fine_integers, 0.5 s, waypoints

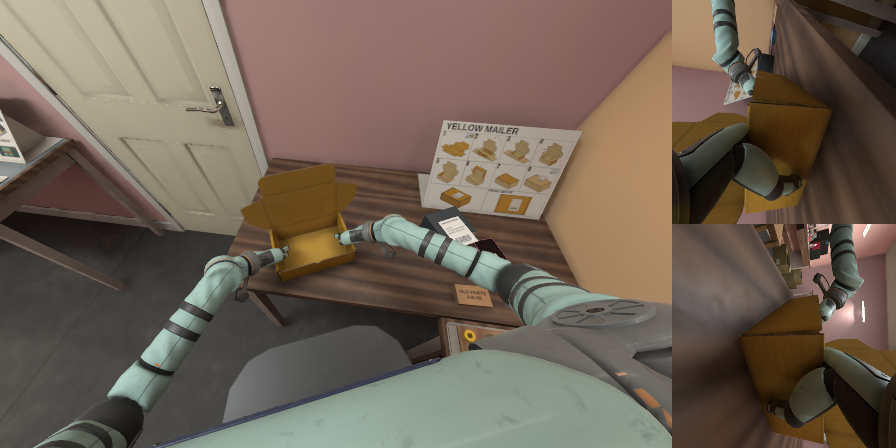R 460 -142 823, 60 11 -79, -5 99 10, 4, tips 12 24 103, 18 39 104, 2 41 105. L 448 71 825, 60 -7 -80, -9 98 -16, 15, tips 12 -25 104, 17 -51 104, 4 -53 104. Base. Head -14 52. Camera 80 -18 1455, 56 -15 -81, -24 -97 1
45990,-14189,82267,-140,24915,1502,365,1159,2392,10311,1766,3939,10396,247,4094,10498,44801,7120,82540,-1748,24966,-1621,1498,1192,-2451,10402,1735,-5150,10434,371,-5268,10435,0,0,0,-2437,9083

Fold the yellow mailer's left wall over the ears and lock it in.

46147,-14206,81477,-213,24800,1571,0,1513,4801,9357,1565,2505,9653,450,3099,9921,45009,7457,82809,-1581,24647,-1686,1223,1314,-2883,10332,1741,-4723,10448,321,-5041,10541,10,4,1,-2431,9081
